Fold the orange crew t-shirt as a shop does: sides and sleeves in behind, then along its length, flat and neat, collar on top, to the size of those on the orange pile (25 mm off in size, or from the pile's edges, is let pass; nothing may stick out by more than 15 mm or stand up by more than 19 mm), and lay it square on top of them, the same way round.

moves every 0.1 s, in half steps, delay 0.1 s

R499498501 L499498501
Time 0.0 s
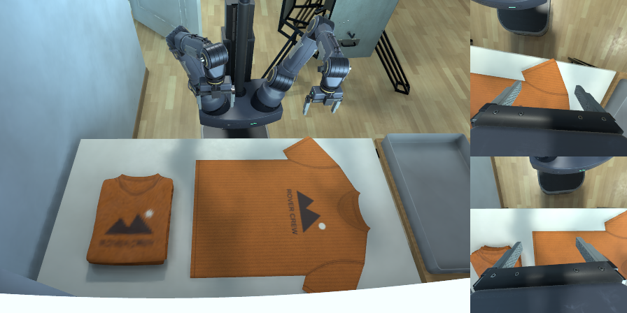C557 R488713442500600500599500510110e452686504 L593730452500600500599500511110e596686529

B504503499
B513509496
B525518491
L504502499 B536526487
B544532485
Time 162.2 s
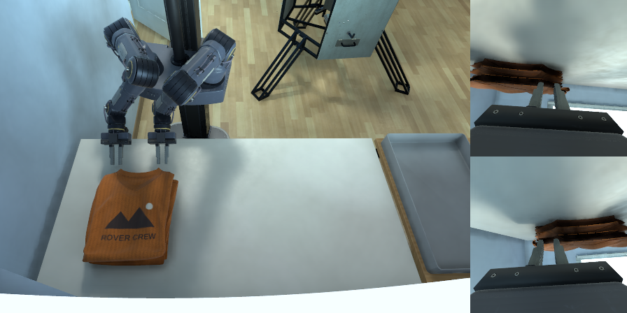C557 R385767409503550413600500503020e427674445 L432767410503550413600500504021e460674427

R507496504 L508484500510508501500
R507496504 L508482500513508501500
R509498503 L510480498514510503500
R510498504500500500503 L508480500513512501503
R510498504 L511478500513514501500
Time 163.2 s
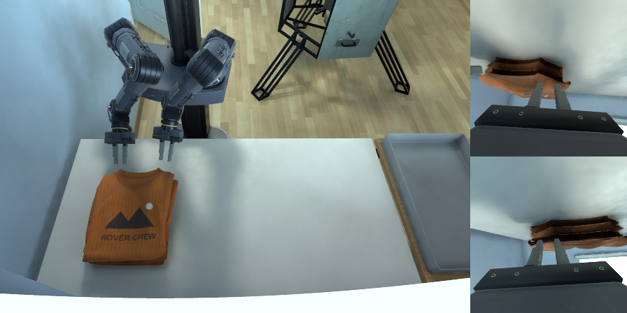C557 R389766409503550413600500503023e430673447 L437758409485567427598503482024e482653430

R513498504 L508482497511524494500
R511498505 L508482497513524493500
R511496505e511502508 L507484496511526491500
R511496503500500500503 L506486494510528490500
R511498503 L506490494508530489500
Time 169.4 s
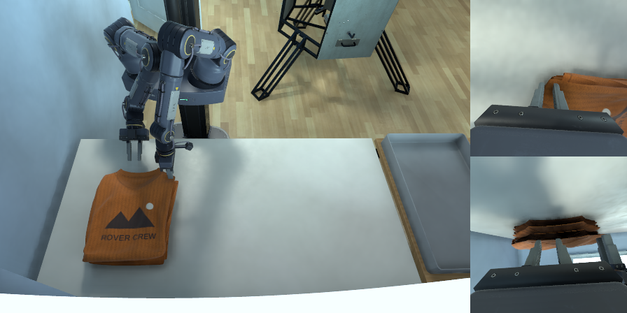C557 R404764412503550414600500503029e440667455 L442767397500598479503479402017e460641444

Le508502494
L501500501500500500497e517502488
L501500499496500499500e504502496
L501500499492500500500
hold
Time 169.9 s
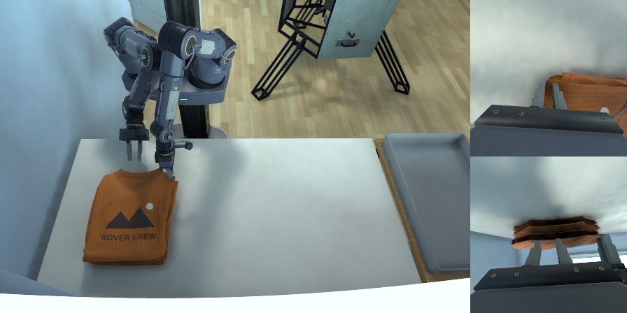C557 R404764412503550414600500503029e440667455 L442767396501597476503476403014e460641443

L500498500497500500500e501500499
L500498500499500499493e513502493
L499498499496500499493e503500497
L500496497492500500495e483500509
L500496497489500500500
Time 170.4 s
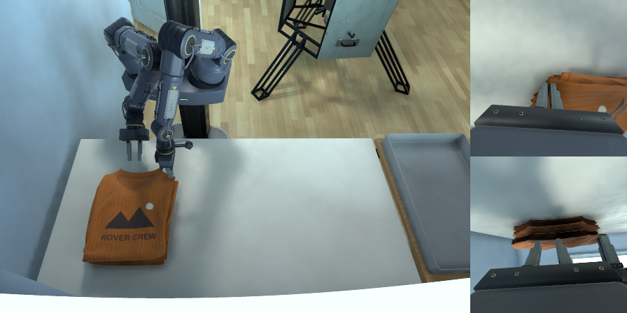C557 R404764412503550414600500503029e440667455 L442767396501596472503472404000e460641444

L499498501494500500500
L499498501
hold
hold
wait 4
L499492501503500500500
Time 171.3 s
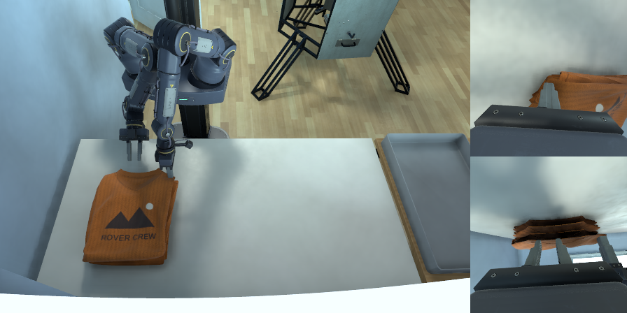C557 R404764412503550413600500503029e440667455 L442766395501595469503469405000e457641446

L499486499508500500500e542494482
L499478499511500500500e558494478
L499474499513500501500e559496479
L499472499514500500500e552496483
R500498503 L499474499516500501500
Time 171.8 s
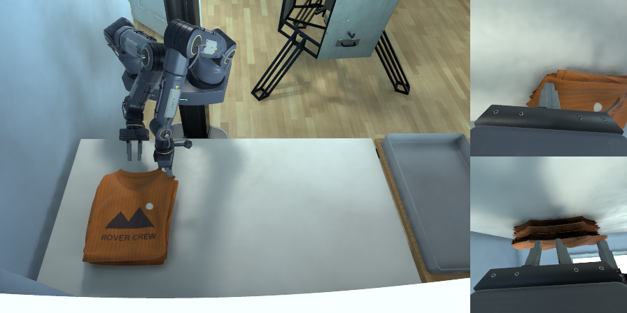C557 R404764412503550414600500503029e440667455 L442763395501597476503476403000e466639443

L499476499513500501500
L499482499510500501500
L499488501506500500500
hold
hold
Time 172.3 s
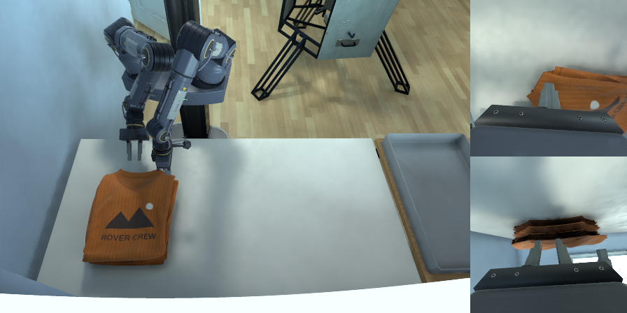C557 R404764412503550413600500503029e440667455 L442758394500599486503486401000e474639440

hold
L497506511504500501540
L496512518508500500540
L498514520506500500540
L498512517503500500540
L499514516500500500540
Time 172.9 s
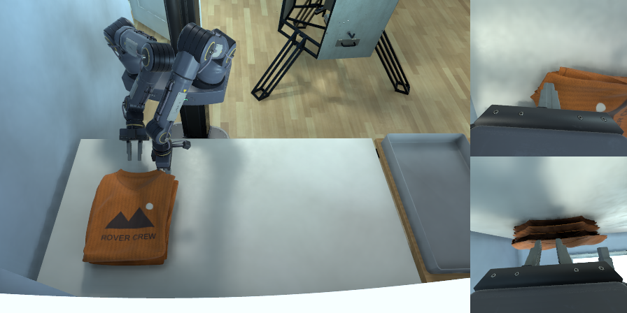C557 R404764412503550414600500503029e440667455 L441759396500599490503490401002e475640439

L499516513
L500516508
L500516503
L501516501
L501516501
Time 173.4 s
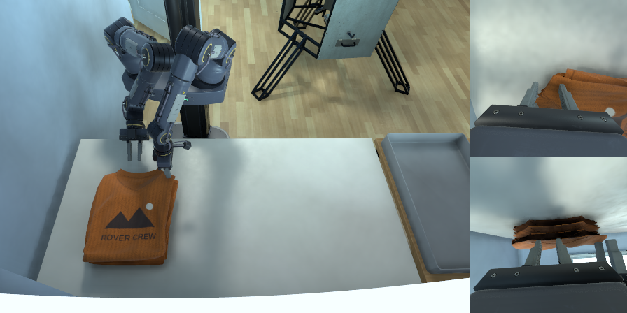C557 R404764412503550414600500503029e440667455 L441764399500600490503490401042e473642438

L499514501
L499510501
L500506503
L500506503500500500496
L500506500
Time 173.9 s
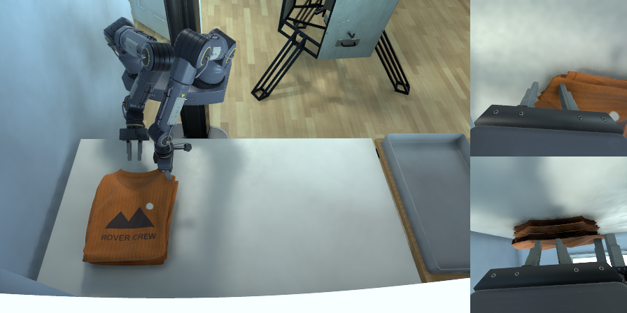C557 R404764412503550413600500503029e440667455 L441767399500599489504489401042e471644437

L500506500500500500492
L500506500
L500504500499502499496
hold
L500506500497500500496
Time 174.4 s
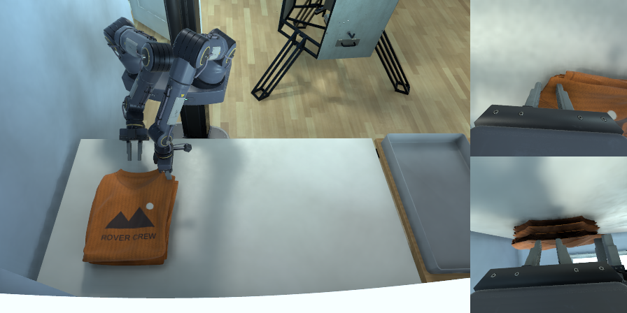C557 R404764412503550413600500503029e440667455 L441767397500599488503488401030e471644437

L501506499
L500504500497500500496
L500504497496500499500
L500504500496500499496
L501504499494500500500
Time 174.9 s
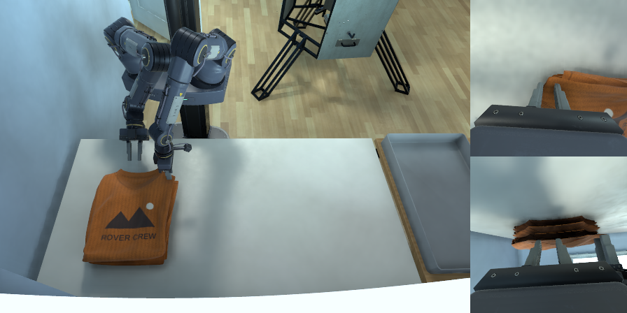C557 R404764412503550413600500503029e440667455 L441767396500599484503484401022e469643439

L501504499494500500496
L500504497493500499500
L501504499490500499493
L500502497489500500493
L500502497489500500500
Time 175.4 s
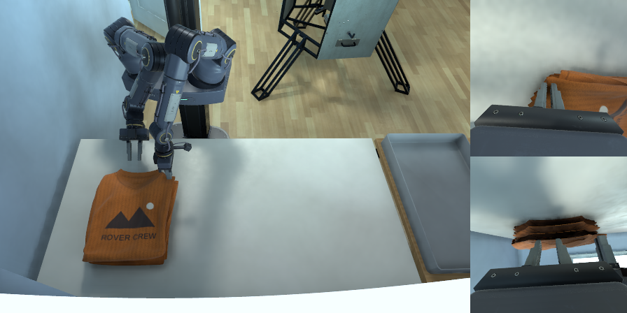C557 R404764412503550413600500503029e440667455 L441767395501597477503477403005e464642441

L501502499493500499495
L501502499
hold
hold
hold
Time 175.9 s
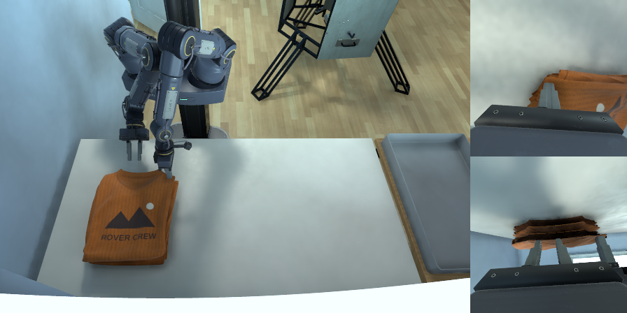C557 R404764412503550413600500503029e440667455 L441767395501596472503472404000e460641443

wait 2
L500498500
L500492500
L500486500
L501480501499500501514
L501480504501496504506
L503484503504490507508
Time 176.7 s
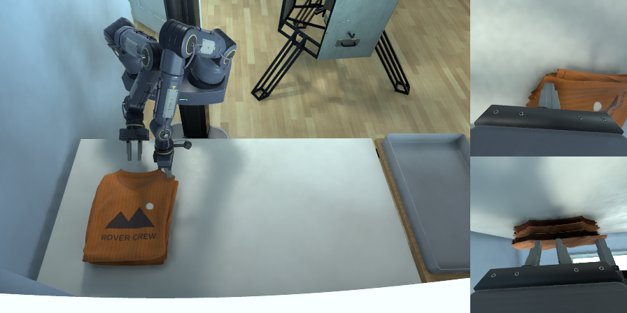C557 R404764412503550414600500503029e440667455 L442764394501596472503472404000e461640444

L504488501509486508500
L504486501509484511497
L504484501509482511500
L506486503510482513503
L506488503510480513500
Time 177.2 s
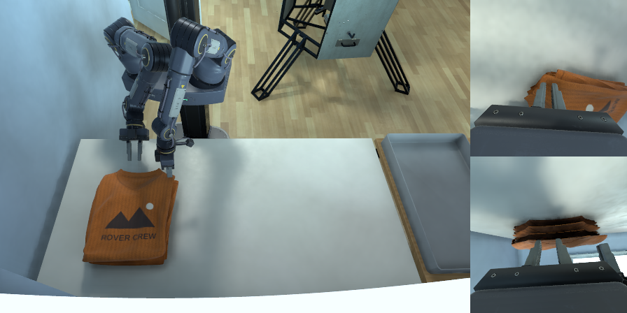C557 R404764412503550413600500503029e440667455 L443761395496597477517478404011e470638442

L507490501509478514503
L506492503509476517500
L504494501509476517503
L506496503509474517500
L503496503510474518503
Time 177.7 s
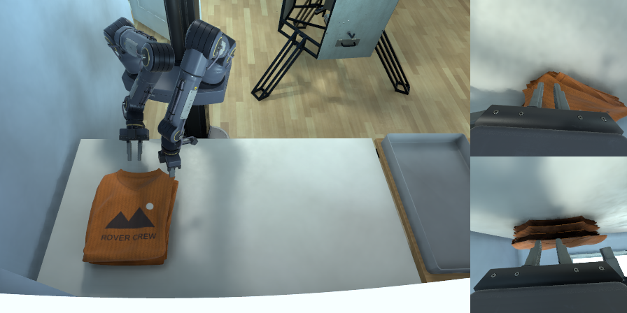C557 R404764412503550413600500503029e440667455 L444759395487598484538490408020e481638440

L504494504510474521500
L506494503510472521500
L506496503512470520500
L504496501512472520505
L504496501513472521500
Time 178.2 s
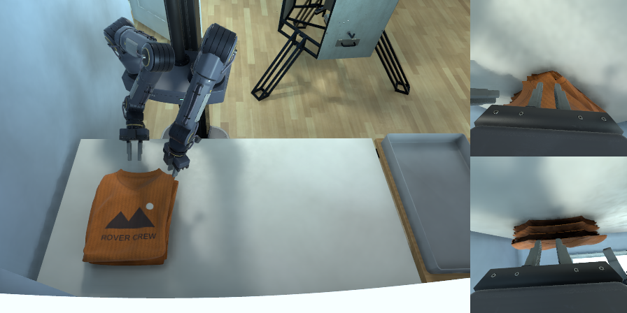C557 R404764412503550413600500503029e440667455 L445758395473596488561507421023e493639438

L503496503513470521500
L503496503515472520500
L501496501516472518503
L501498501516472518500
L500498503517474517500
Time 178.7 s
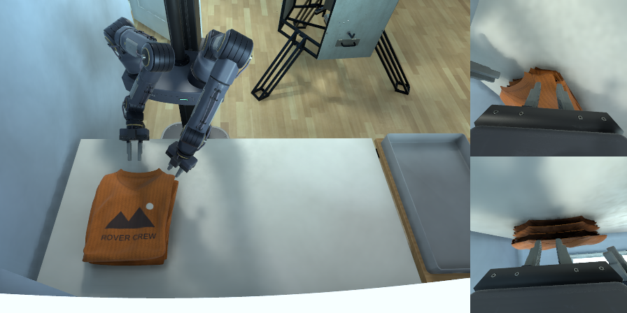C557 R404764412503550413600500503029e440667455 L447757395459591491576528441031e504643437

L500500503517476517500
L501502501517476517500
L501504501517476514500
L500504503517478514504
L499506504516480512500
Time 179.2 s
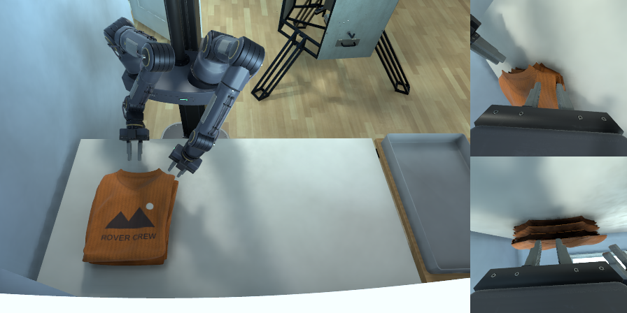C557 R404764412503550414600500503029e440667455 L447758395448585494581547465031e513648436

L500506503517480511500
L499506501517480511500
L499506501516482510500
L500506503514484508500
L500506503514486508500
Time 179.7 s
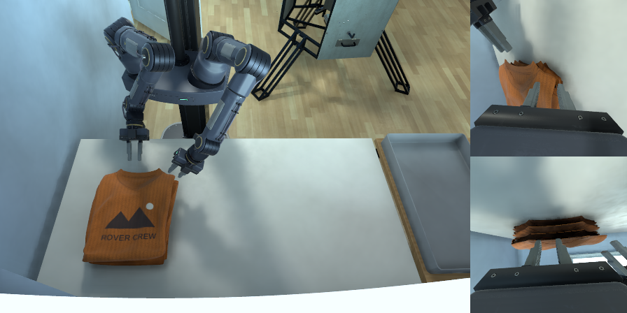C557 R404764412503550414600500503029e440667455 L447760395440580497580559488035e518653434

L500506503511486508500
L499504501510488507500
hold
hold
L497498503500500500500
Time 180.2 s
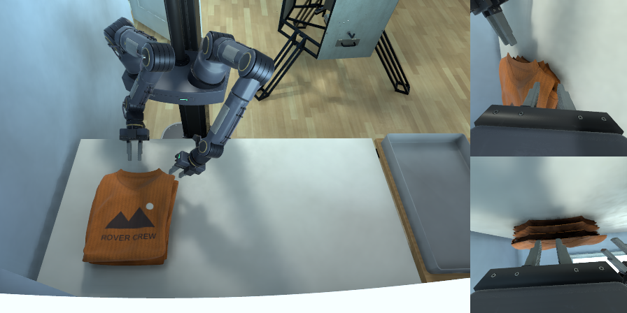C557 R404764412503550414600500503029e440667455 L447761395436577498577564502035e520657434

hold
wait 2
L496510499
L493520499
L490524499
L489520500
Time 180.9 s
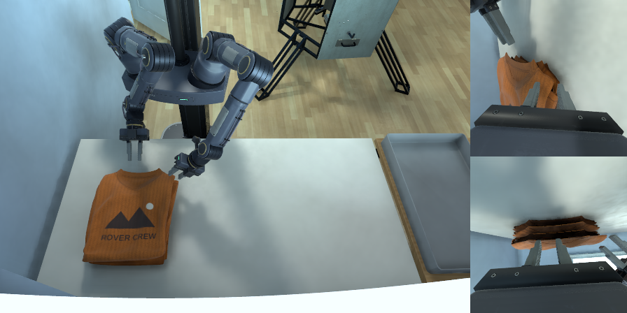C557 R404764412503550414600500503029e440667455 L446764395436577498576564502035e520659433

L484516502
L484510502500500500497
L484506502
L487500502500500500494
L490494502
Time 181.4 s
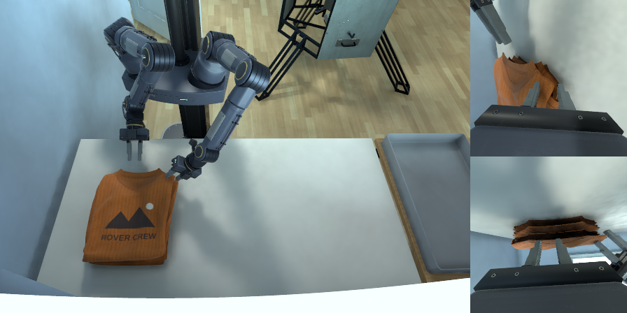C557 R404764412503550414600500503029e440667455 L443767394436576498576564503035e518662430

L496490501500500500495
L500488503
L500488503500500500495
L499490501
L497492503500500500495
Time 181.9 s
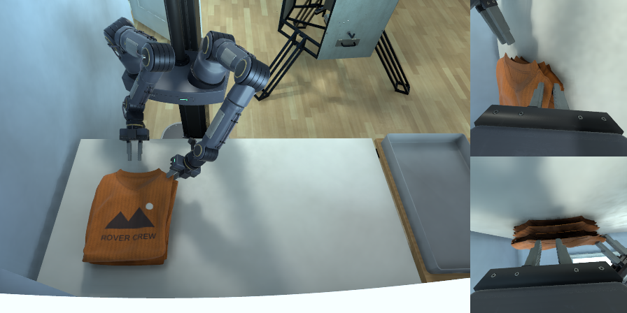C557 R404764412503550413600500503029e440667455 L442765394436576498576565503019e517661431

L496494501
L496498501500500500493
L499502501499500499493
L503504503499500499495
hold
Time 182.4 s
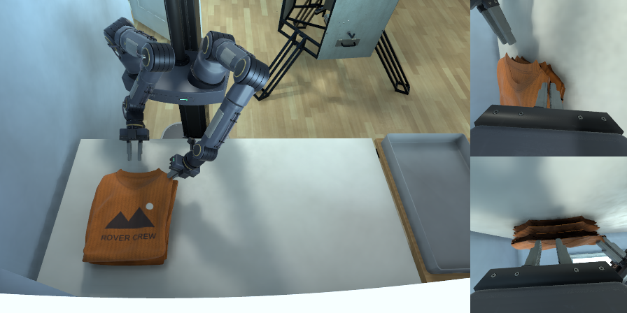C557 R404764412503550414600500503029e440667455 L442765394436577498577564502004e517660431

hold
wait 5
L499492501501500501500
L499484501500500503500
L499478501
R500498503 L496476501500500503500
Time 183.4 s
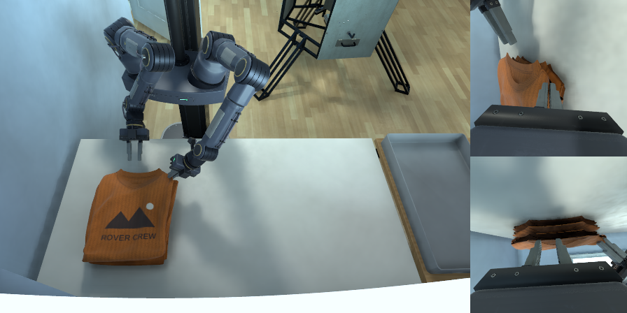C557 R404764412503550414600500503029e440667455 L442764394435576498576565503003e518660431

R509498503 L494474500499500504500
R518498501 L496472499499500504500
R528496499e522490521 L496470499499500504500
R532496498 L494470497501500504500
R537496499 L493470499501500504500
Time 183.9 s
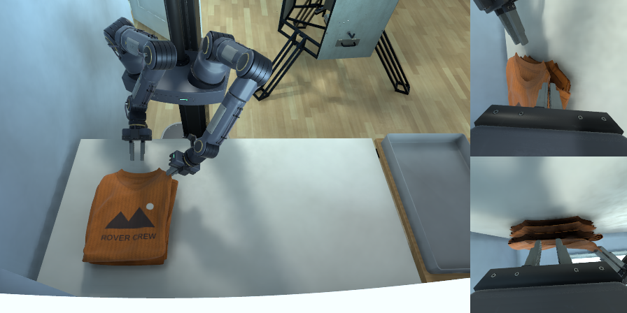C557 R407764412503550413600500503029e442666458 L442757394433574497574567502003e519657433

R540496499 L491468497499500504500
R540496499 L490470496499500504500
R540496499 L490472496
R540496499 L489474495500500503500
R534496499 L490476493
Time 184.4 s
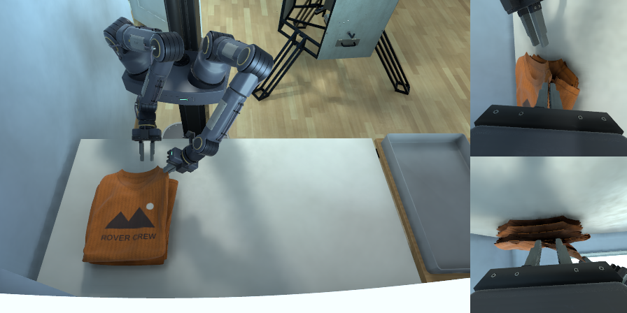C557 R418763411503550414600500503029e447662464 L440750392430572498572570503003e519653435

R530496501 L491480495500500503500
R524496501 L491482497
R513498501 L494490500
R504498501
hold
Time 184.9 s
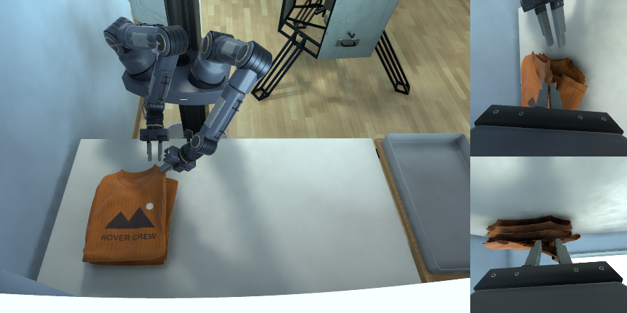C557 R425763411503550413600500503029e450660469 L438745391429571498571571503003e518651436

hold
hold
hold
R497500503
R496500501
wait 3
R501498496497500500500 L496492501499500501500
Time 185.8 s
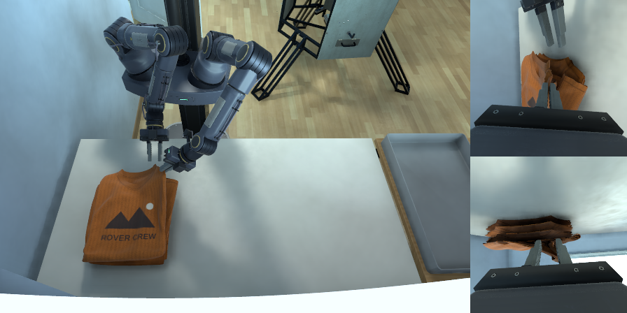C557 R425763411503550414600500503029e450660468 L438746391429571498571571503003e518652436

R505498489494500500500 L493486499499500504500
R511496483494500500500 L493482496500500506500
R514496480493500499503 L493480496500500506500
R515494476492500500500e511514505 L491480497500500506500
R515496476492500500500e511516505 L491484497499500504500
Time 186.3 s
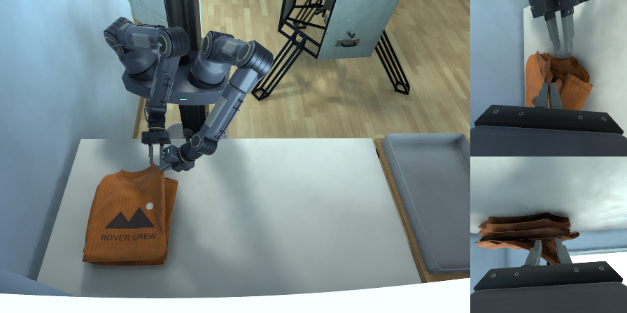C557 R427762407503546411600500503029e451662469 L437742390427568498568573503003e519651436

R515496476490500499500e509516503 L496490499
R514496474490500499500e506516500
R512494476492500500500e506514500
R512496479493500499500
R512496481493500499500
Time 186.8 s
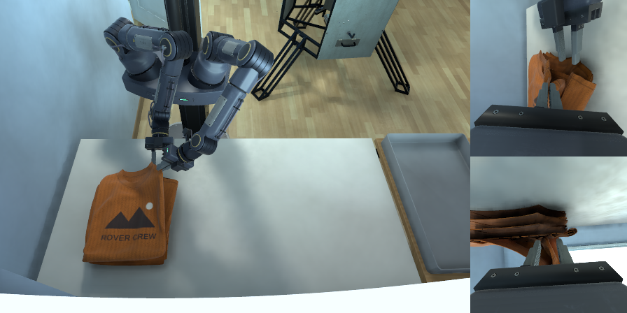C557 R432761400503539408600500503032e453665470 L436740389426567497567574502003e519651436

R508498486494500500500
hold
R501498499
hold
hold
R501498490
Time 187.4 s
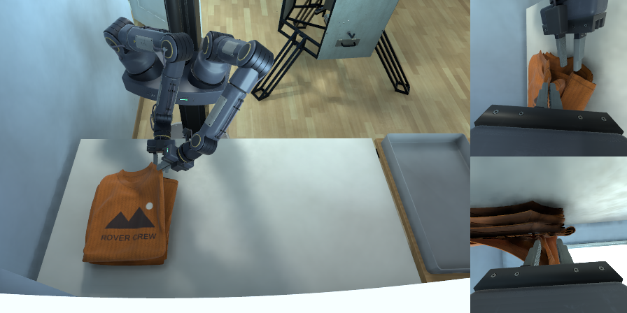C557 R434761397503536407600500503032e454667470 L436740389426567497567574502003e519651436

R504498479
R504500470
R502502469
R499506472
R500508477
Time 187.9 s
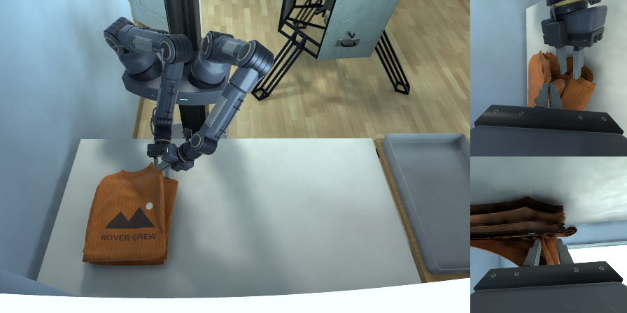C557 R435762391503536407600500503032e453668467 L436741389426567497567574502003e519651436

R500508486
R500506494
hold
R499502501500500500496
R496500501
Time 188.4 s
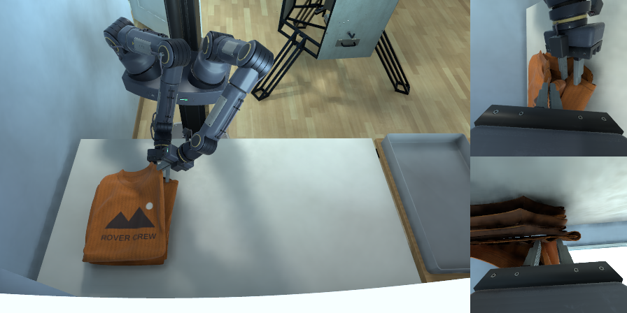C557 R435764387503536407600500503032e452670465 L436740389426567497567574502003e519651436

R496500501500500500491
R494498503
R496498501500500500497
R494498500
R496498501499500499497
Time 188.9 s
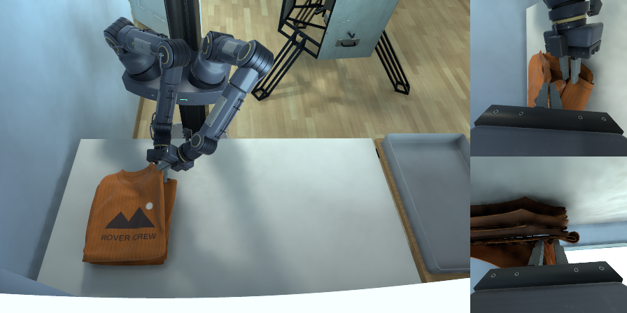C557 R434764387503536407600500503020e451670465 L436740389426567497567574502003e519651436

R494498503
R497500503500500500497
R496500501
R496498501500500500493
R494498503500500500493
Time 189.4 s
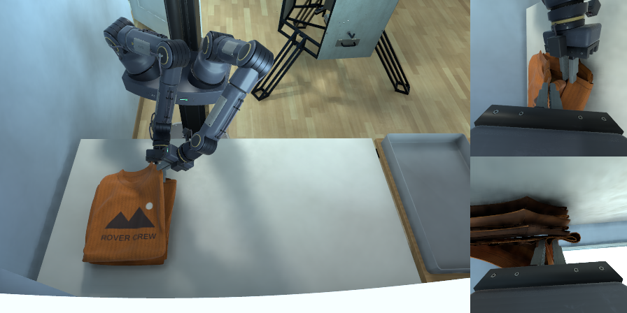C557 R433764387503536407600500503014e451670464 L436740389426567497567574502003e519651436

R496498501500500500495
hold
hold
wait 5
R496496501
R490494502
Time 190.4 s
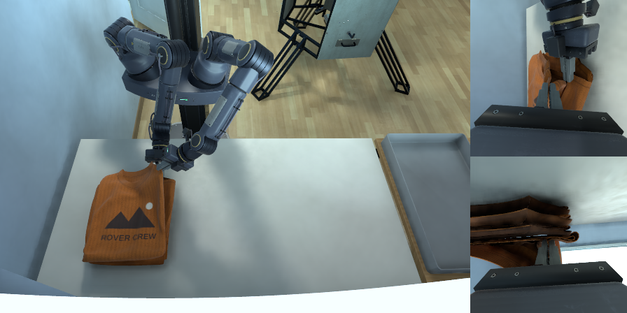C557 R433764387503536407600500503002e451670464 L436740389426567497567574502003e519651436

R487494502
R487496502
R486496500
R483498500
R483498500
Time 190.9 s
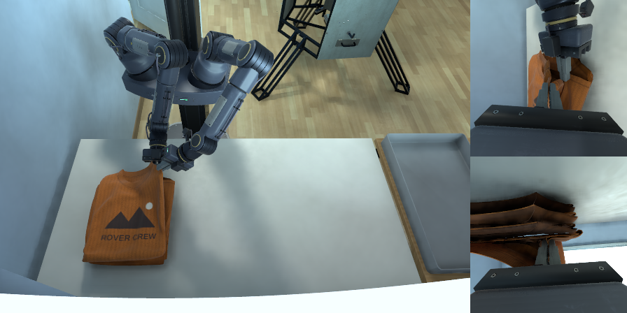C557 R430763387503536407600500503002e449669463 L436740389426567497567574502003e519651436

R483498500
R486498500e500506497
R486500500e499506496
R489500500
R489498500
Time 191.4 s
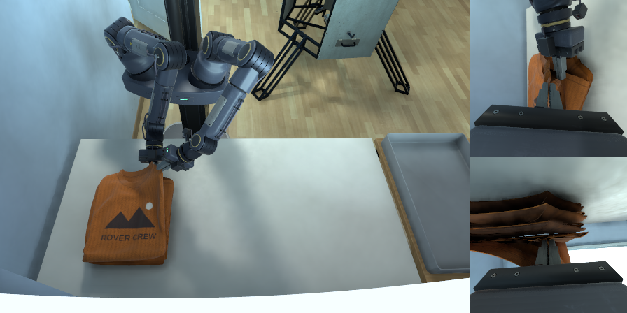C557 R426763386503536407600500503002e448670462 L436740389426567497567574502003e519651436

hold
R496498501
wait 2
R499498504
R497498506
R497498509
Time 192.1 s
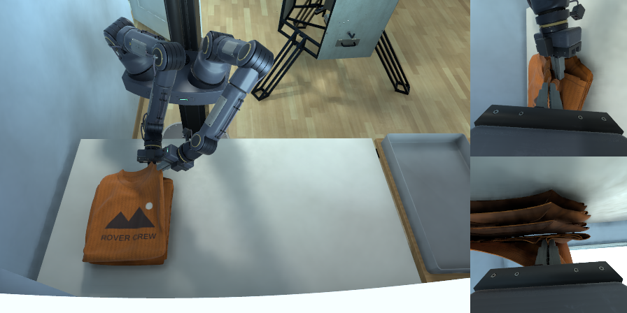C557 R425763386503536407600500503002e448670461 L436740389426567497567574502003e519651436

R497498509
R497498509
R497498509
R497498509
R497498509
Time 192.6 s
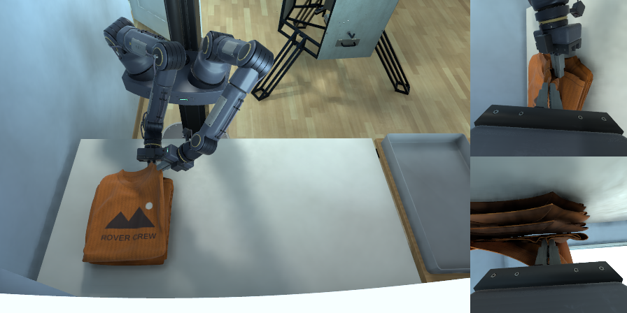C557 R425763388503536407600500503002e448670461 L436740389426567497567574502003e519651436

hold
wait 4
R499500501500500500515
R499500499500500500516
hold
R499496501
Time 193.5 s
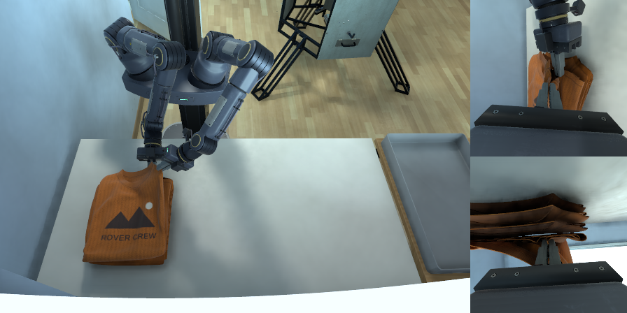C557 R425763388503536407600500503002e448670461 L436740389426567497567574502003e519651436

R500494503
R499492504
R497488511
R498486520
R496488530
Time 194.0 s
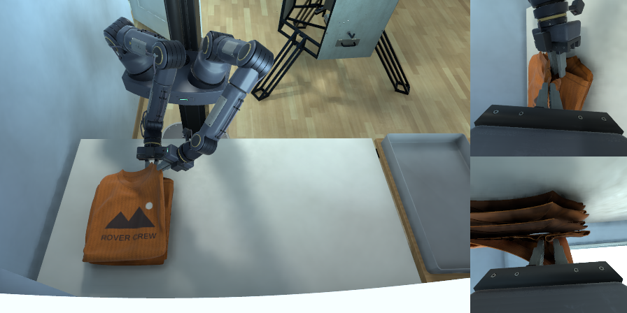C557 R425762389503536407600500503018e448668462 L436741389426567497567574502003e519651436

R495492540499500499506
R490496551 L501506504
R484500557500500500510 L506516508
R476502560504500501500e509504508 L509526511
R470502557507500501505e504500504 L510530513
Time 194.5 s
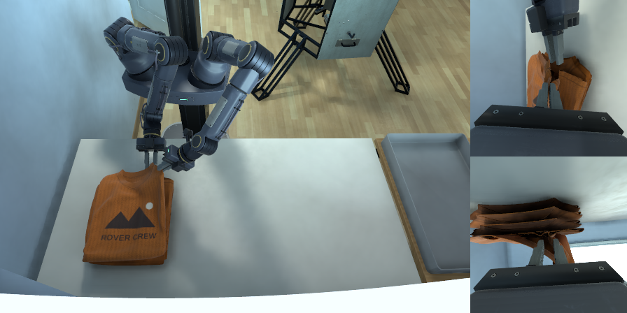C557 R423760400503536407600500503025e450667464 L437742390426567497567574502003e520652436

R463504550508500500500e494500494 L510532513
R460504539508500500500 L512530511
R459504525508500500500 L510526510
R464502518 L507522510
R476500510 L503512506
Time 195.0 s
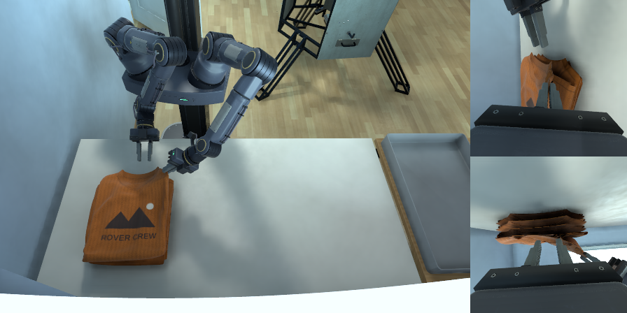C557 R414761411503543410600500503030e448667463 L440750392426567497567574502003e523657435

R490500504
L500498503
hold
hold
hold
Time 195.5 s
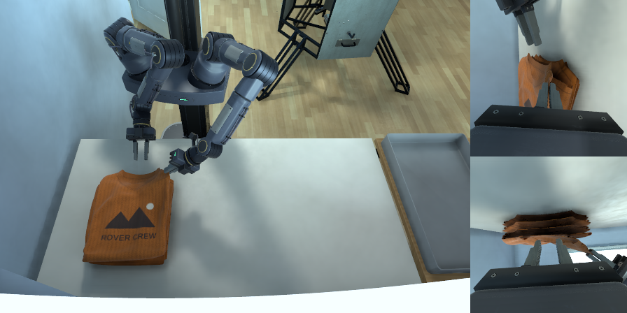C557 R411762412503543410600500503030e447668461 L441752393426567497567574502003e524659435

L500506503500500503500
L500514503
L501520504500500506500
L500522506
L502526507500500503500
L499528507
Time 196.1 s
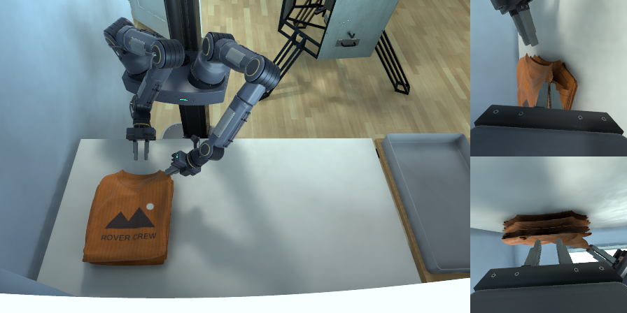C557 R411762412503543410600500503030e447668461 L441756393424565498565576502003e526663434

L499528507499500501500
L499526504
L499522504
L499518504500500500514
L499510504500500500512
